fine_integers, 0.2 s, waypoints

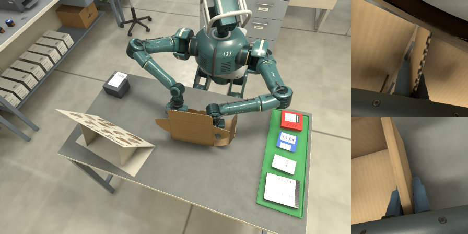R 482 -109 27, 42 4 -90, 9 -100 0, 13. L 473 95 15, 1 3 -100, 33 -95 -2, 3. Base. Camera 1047 215 1059, -49 -28 -83, -37 93 -9
48210,-10870,2749,-30420,-1330,-6816,1257,47339,9546,1489,-30732,-5145,-192,306,0,0,0

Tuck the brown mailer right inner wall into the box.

48224,-10358,3516,-30423,-1239,-6958,990,47019,9701,163,-30491,-4894,43,319,-36,-29,-5
